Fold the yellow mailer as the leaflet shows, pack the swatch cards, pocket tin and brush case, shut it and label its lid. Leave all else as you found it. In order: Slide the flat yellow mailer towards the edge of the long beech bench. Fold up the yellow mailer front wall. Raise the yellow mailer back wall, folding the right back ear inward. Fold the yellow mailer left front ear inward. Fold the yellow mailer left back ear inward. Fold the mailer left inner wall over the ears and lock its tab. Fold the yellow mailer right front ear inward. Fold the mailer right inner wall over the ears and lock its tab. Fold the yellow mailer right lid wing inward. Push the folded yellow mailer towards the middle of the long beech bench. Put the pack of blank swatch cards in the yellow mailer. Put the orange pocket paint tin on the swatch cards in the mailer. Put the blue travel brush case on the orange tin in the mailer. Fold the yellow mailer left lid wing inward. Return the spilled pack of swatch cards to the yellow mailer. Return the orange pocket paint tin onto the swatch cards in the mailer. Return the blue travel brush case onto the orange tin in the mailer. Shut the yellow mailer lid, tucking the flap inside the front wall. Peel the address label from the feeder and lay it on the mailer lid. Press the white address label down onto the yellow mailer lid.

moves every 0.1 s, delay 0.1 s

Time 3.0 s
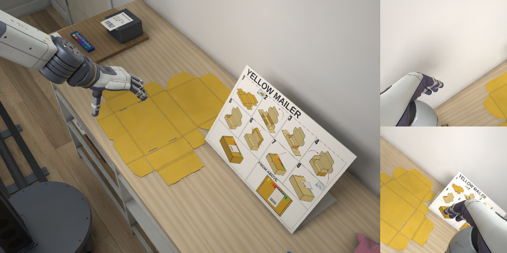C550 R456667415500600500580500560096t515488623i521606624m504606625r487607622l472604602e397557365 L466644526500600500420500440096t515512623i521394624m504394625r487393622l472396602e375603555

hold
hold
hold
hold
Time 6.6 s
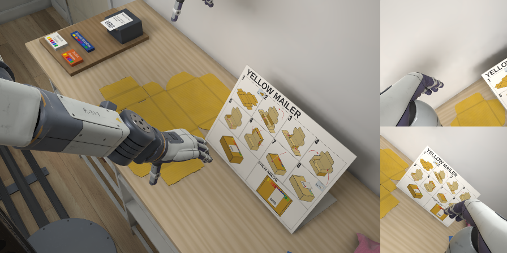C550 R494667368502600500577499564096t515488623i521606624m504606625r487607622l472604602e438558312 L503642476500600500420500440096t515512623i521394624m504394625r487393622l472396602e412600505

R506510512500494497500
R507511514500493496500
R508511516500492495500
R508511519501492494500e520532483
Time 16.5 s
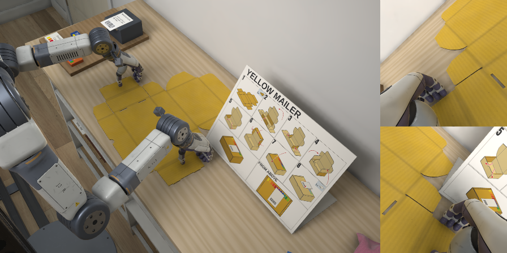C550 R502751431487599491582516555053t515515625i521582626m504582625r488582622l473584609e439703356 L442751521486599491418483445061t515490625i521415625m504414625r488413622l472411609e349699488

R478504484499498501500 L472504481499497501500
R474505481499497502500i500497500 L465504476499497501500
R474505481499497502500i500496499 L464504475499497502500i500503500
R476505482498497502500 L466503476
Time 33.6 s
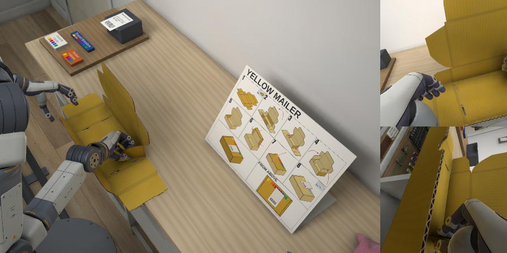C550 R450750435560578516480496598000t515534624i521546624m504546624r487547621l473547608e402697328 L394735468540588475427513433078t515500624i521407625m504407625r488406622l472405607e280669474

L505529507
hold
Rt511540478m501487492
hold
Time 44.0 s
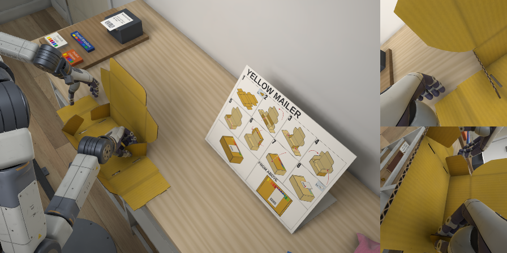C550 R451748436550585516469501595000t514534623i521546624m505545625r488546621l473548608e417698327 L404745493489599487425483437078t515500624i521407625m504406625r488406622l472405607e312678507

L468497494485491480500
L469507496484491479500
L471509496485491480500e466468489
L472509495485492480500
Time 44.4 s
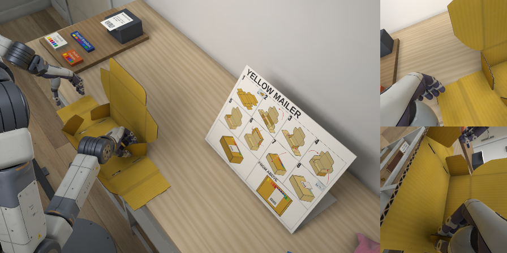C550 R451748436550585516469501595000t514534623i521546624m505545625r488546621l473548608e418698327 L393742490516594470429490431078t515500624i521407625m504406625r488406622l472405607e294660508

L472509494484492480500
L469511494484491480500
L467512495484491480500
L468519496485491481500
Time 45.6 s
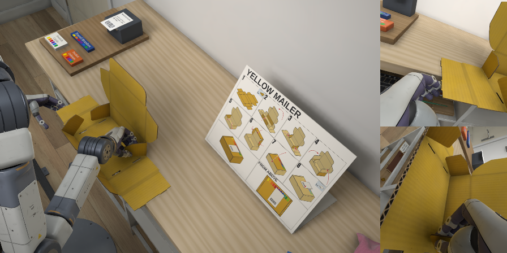C550 R451748436550585516469501595000t514534623i521546624m504545625r488546621l473548608e417698327 L378759481566556450442495419079t515500624i521407625m504406625r488406622l472405607e281674462

L511463488510502492500e492491474
L515465482514504489500i501500501e498499462
L519471478518505487500
L521478475520504487500i501501501
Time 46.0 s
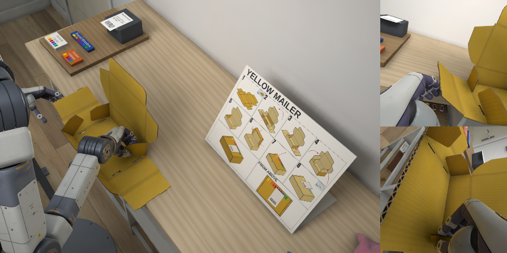C550 R451748436550585515469501595000t514534623i521547624m504545624r488546621l473548608e417698327 L382745477570556455440511421079t515500624i520406625m504406625r488406622l472405607e278670453

L524486474521502487500i501501500
R500505499500500500500 L524491471521500488500
R499508498504500496500 L522496468520494490500e530509442
R498510497505500494500 L516499469517490493500i501501500e528502446
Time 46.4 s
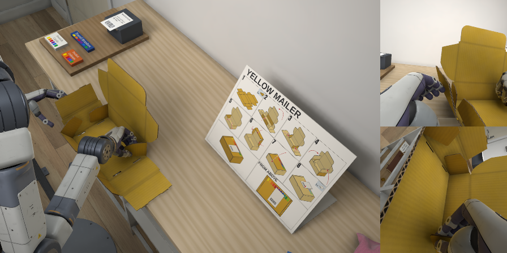C550 R451748436551585516469501595000t514534623i521546624m504545624r488546621l473548608e417698327 L392738467578554469442544431079t515500624i521407626m504406625r488406622l472405607e285676432

R498508497504500495500 L509501480510493497500
R499506499
L500502501500500500500i501501500
hold
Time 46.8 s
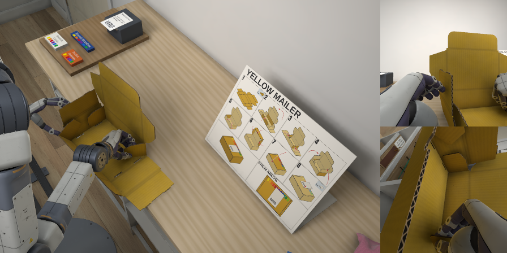C550 R451749435557580521469497595000t513535623i521546624m504546625r488547622l473548608e413697325 L396737459584553485452558434079t515500624i521406625m504406625r488406622l472405607e293676417

hold
hold
Li500501500
hold
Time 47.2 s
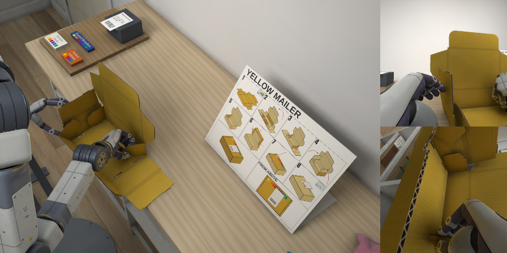C550 R450749436557580521469497595000t513535623i521546624m504546625r488546621l473548608e413697325 L396738459584552485452558434078t515500624i522407625m504406625r488406622l472405607e293676417

L500500500
hold
hold
L499500498500499502500t500502500i500499500m500498500r500498500l500499500
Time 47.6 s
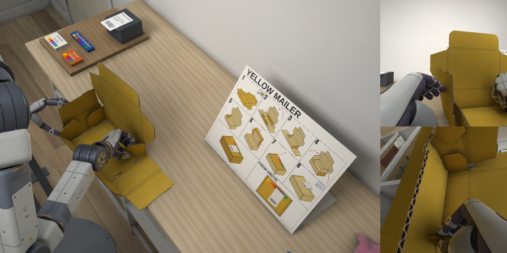C550 R450749436557580521469497595000t513535623i521546624m504546624r488546621l473548608e413697325 L396738459584552485452558434078t515500624i521407625m504406625r488406622l472405607e293676417

L498500497499498503500t500506500i500493500m500494500r500494500l500495498e496494498
L500499494498497504500i500492500
L502499493498496504500i500493500e498493493
L505499491499494503500e504494486
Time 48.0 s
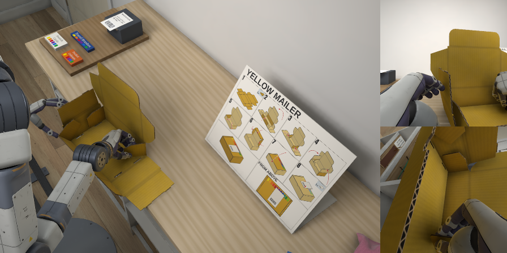C550 R450749436557580521469497595000t513535623i521546624m504546625r488546621l473548608e413697325 L395738458582555487452555432089t515505624i521401625m504402625r487401622l472401605e292674416

L507499490500493502500e509495481
L508499490501493501500e512496480
L507500492501494500500i500501500e511497483
Li500502500
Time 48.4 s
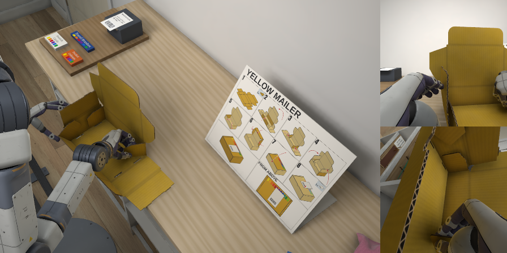C550 R450749436557580521469497595000t513535623i521546624m504546625r488546621l473548608e413697325 L398737454581558494457553427092t515506624i521398625m504401625r487400622l472401605e295672409

L501500499
Li501503500
hold
Li501503500
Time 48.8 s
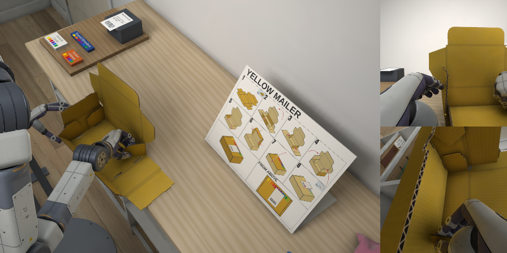C550 R450749436557580521469497595000t513535623i521546624m504546625r488546621l473548608e413697325 L398737453582557496459554426091t515506624i521399625m504401625r487400622l472401605e297671407

L502500499501501501500t500488500i500513500m500512500r500511500l500510504
L505499499502502502500i500514500m500513500
Rt503537481i497477487 L507498500504503503500t501500500i500514500m500512500r500511500l500509503e495503509
L508496501505503504500t501495501i500503501m500499500r500504500l500503501e494502510
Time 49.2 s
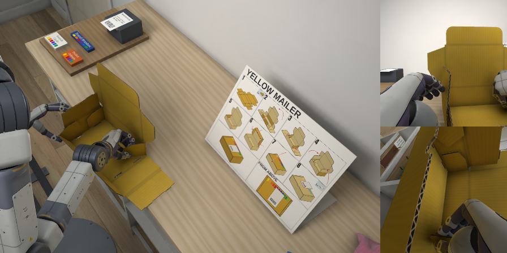C550 R450749436557580521469497595000t513535623i521546624m504546625r488546621l473548608e413697325 L399737453581559496457554428075t514499624i521409625m504410625r488408622l472408608e297671407

L509496502506504506500t502478500i500509501m500501500
L510497502506504507500t502459496i500515500m500505500
L511498502507506508500t503459493i500519499m500508499
L511498502508508509500t502468491i501525495m500513498r500503500l500502500
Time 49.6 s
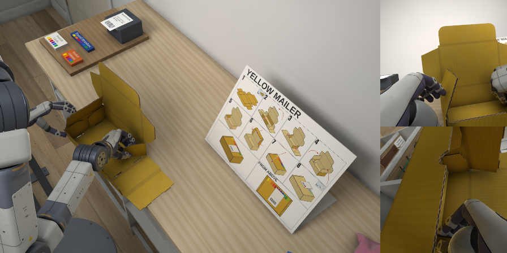C550 R451749436557579521469497595000t513534623i521546624m504546624r488546621l473548608e413697325 L402736454576565497450556434054t515484625i520416626m504413625r488412622l472411609e294672411

L511498503508510509500t502479492i501523496m500516498r500515500l500514500
L511499504508511510500t501494497i501514497m500512499r500519500l500518500
L509501503509512511500t500505502i500504501m500508501r500516500l500515500
L507502501510513512500t499509503i500499501r500512500l500511500
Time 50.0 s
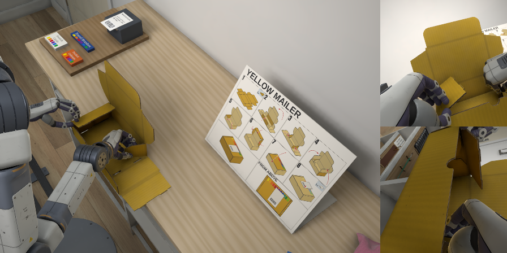C550 R451749435557579521469497595000t513534623i521546624m504545624r488546621l473548608e413697325 L405736455567574496435555448010t517459619i521437623m504430623r488425622l472423609e290675421

L505502500508511510500t499509503i500496502m500501501l500507500
Li500498501
Lt499510503i500498501
Lt499510503m500499500
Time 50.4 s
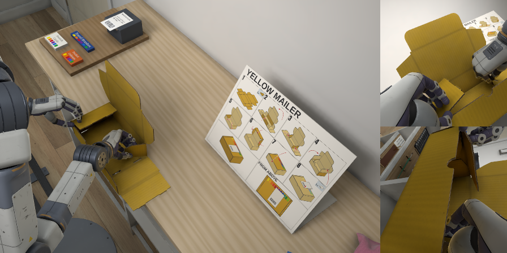C550 R451749436557579521469497595000t513534623i521546624m504545624r488546621l473548608e413697325 L406735455556582495422551463015t516464621i520436624m504433624r488436622l472434609e286678437

Li500498500
Lt499511503
L501505500500500501500
Li501498501m500499501
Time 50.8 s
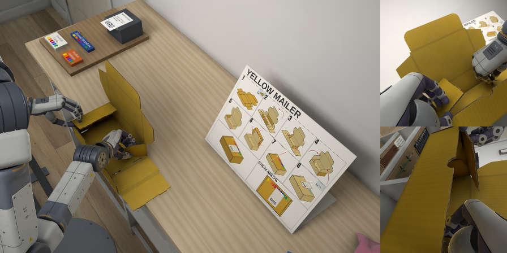C550 R451749436557579521469497595000t513534623i521546624m504545624r488546621l473548608e413697325 L406735455556582495422551463016t516464621i520435624m504432625r488437622l472435609e285678438

Lt499511503
L501503500500500501500t499512504i500498501m500498501r500498500l500498500
L500498500501501502500t499516503i500494500m500495500r500492500l500492500
L499498500502503501500t499519503i500489500m500491500r500486500l500487500
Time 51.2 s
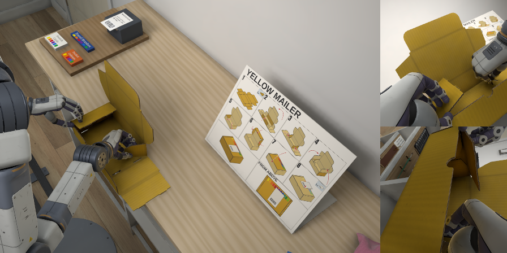C550 R451749436557579521469497595000t513534623i521546624m504545624r488546621l473548608e413697325 L406735455556583496422551464019t516466621i521433625m504431625r488436622l472435609e285678438

L498502500502505499500t499517502i500489500m500491500r500486500l500487500
R498504500 L499507501504506497500t498516501i500491500l500490500
L499509501505507496500t497517501i500494500
L500510502506507497500t496518501
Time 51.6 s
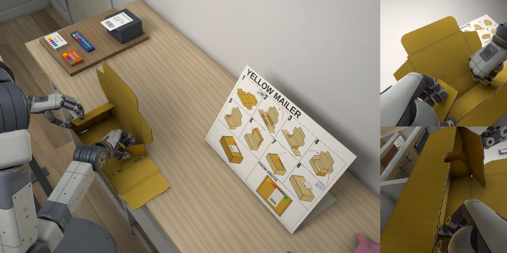C550 R451749436557579521469497595000t513534623i521547624m504545624r488545621l473548608e412697325 L406734454557582495421553470039t518476623i521421625m504421626r487421622l472420610e284677442

Rt504537481m502489493r500497498 L502510504505507498500t495518501
R500506501498500502500 L504511505504505500500t493519501
L506511506503503503500t492520501i500500501
R501507501 L506511506503501506500t490521501
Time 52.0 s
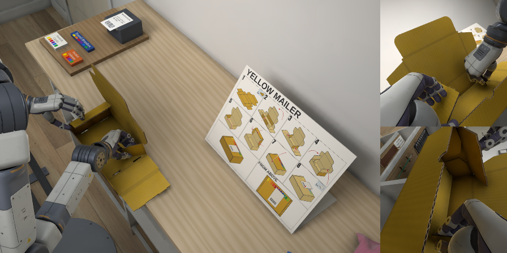C550 R450749435557579521469497595000t514534623i521547624m504545624r488544620l473548608e412697325 L406734454560580495421558481045t520479623i521418625m504421626r487420622l472418610e284678447

L507511506503498508500t489521500i500502500
L506512506503497507500t488521500
Rm502490495r501500500 Lt486521499
L503512507502499502500t485520499i500501500
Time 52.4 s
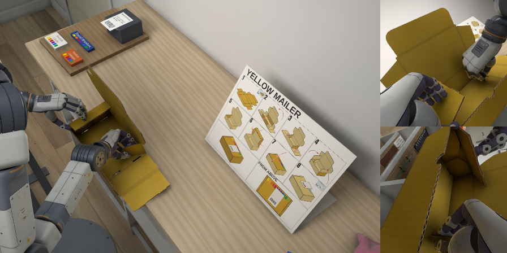C550 R450748435557579521469497595000t514534623i521547624m504545623r488543620l473548608e412697325 L408734455553585497416552482048t521483624i521420625m504421626r487420622l472418610e285679454

Lt489511500m500501500r500505500l501505500
Lt495497500i500503500r500502500l500503500
L501508504t500480497i500508499m500504499r500499500l500499500
Lt501470493i500516498m500507498
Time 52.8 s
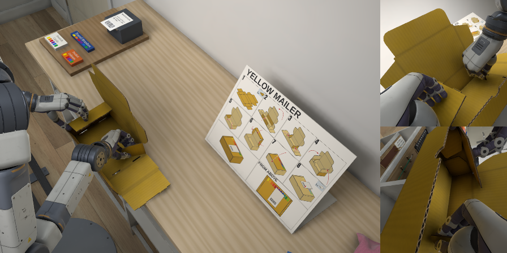C550 R450749435557580521469497595000t513534623i521546624m503545624r489545620l473548608e412697325 L408736456552586498416550481052t516488625i521420625m504421626r487423622l473421610e286680454

Lt500476494i500516498m500510498r500505500l500506500
Lt500484496m500508499r500510500l500510500
Lt499493499i500508499m500504500
Lt499496499i500504499m500502500l500504499
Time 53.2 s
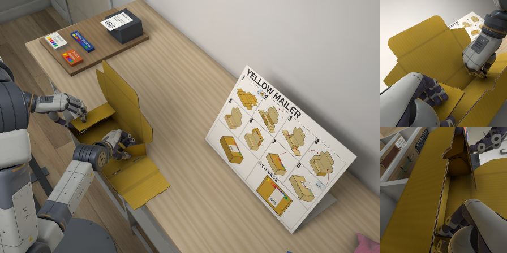C550 R450750436556580520469498595000t513534623i521546624m503546625r488546621l473548608e413697325 L408736456552586498416551482030t517472623i521428625m504428624r487426622l472425610e286680453

Lt499500500i500502500m500500501
L501502500499498503500t499501500i500499500m500499501r500499500l500499500
L501497499496495510500t499511502i500490502m500489502r500489501l500489501
L500492498493493516500t499524502i500477501m500480502r500479501l499479499
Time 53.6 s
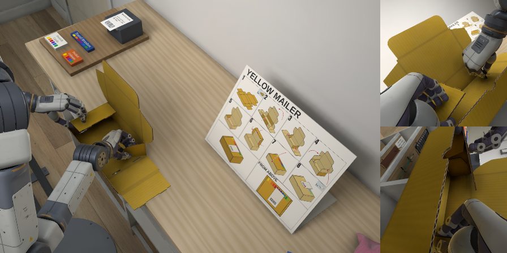C550 R450750435556580520469498595000t513534623i521546624m503546625r488546621l473548608e413697325 L408736456551586499415550481031t516474624i521429625m504429624r487431622l472429609e286680453

L500491499490493518500t499529501i500473500m500474501r500474500l499477496
L498495499489494515500t500528498i500478498m500481499r500479499l501484496
L495498498490496508500t499525496i500486498
L492501497492497501500t498522494i500492498m500496499r500495499l501497499
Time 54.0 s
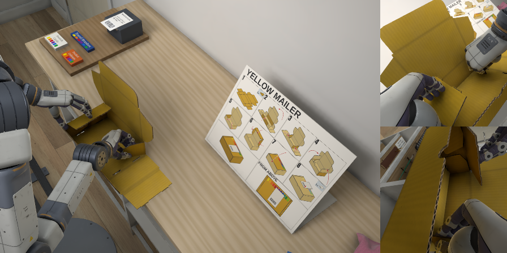C550 R450750436556580520469498595000t513534623i521546624m503546625r488547621l473548608e413697325 L408733456532594491409528468077t517494627i521401626m504404626r487404623l471404607e289682464

Rt504537481i497479488m503488492l501500500 L491504497494499496500t497522494i500497499m501497500l500497499
L492505497496500491500t499502499i500504501
L493507497497500486500t500493502i500505501
L493508497499500483500t500491503m500502500
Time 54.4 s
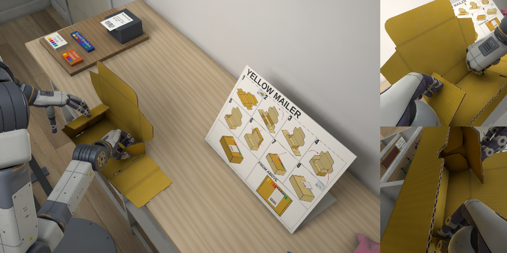C550 R450749436556580520469498595000t513534623i521546624m503546625r488547621l474548609e413697325 L404734454536592484411529464096t515516621i521395624m504397625r487400622l472401605e285679463

L495509498500501483500t500494502i500503501
L497509500500501483500m500502500
L500508503499502485500m500502500
L502507504498502488500i500503501
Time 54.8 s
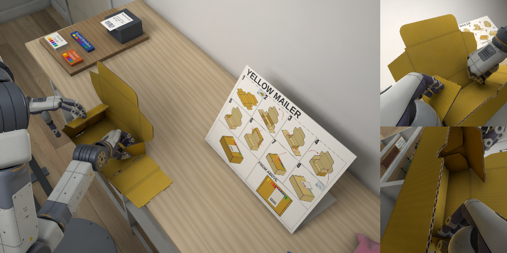C550 R450749436556580521469498595000t513534623i521546624m503546625r488547621l474548609e413697325 L403736453557580483421549464094t515507624i521398625m504399625r487399622l472401605e282676448

Rm502487491l499500500 L504505506497502492500
L504503505496501496500
L503502503i500502500
L502501501499500500500
